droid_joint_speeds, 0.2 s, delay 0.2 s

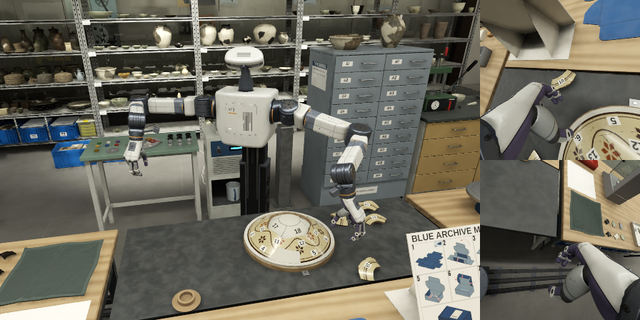R joints 90 80 -88 116 81 -78 37, 452 -370 213, -35 -1 -94, 94 0 -35, 49, tips 15 15 124, 24 79 125, 6 79 125, -10 40 66, -22 39 59. L joints 60 73 -65 85 64 -81 86, 525 530 118, -6 -33 -94, -29 -90 33, 63, tips 15 -8 125, 24 -85 126, 7 -86 126, -10 -40 66, -22 -39 59. Torso joints 770. Base. Camera 1601 513 849, -86 -31 -40, -33 94 -2

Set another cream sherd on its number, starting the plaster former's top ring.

[0.00, 0.00, 0.00, 0.00, 0.00, 0.00, 0.00, 0.49, 0.000, 0.000, 0.000, 0.000, 0.000, 0.000, 0.000, 0.000, 0.000, 0.000, 0.000, 0.000, 0.000, 0.000, 0.000, 0.01, -0.17, 0.00, -0.55, -0.31, 0.32, -0.41, 0.35, 0.000, 0.000, 0.000, 0.000, 0.000, 0.000, 0.000, 0.000, 0.000, 0.000, 0.000, 0.000, 0.000, 0.000, 0.000, 0.000, 0.000, 0.000, 0.00]
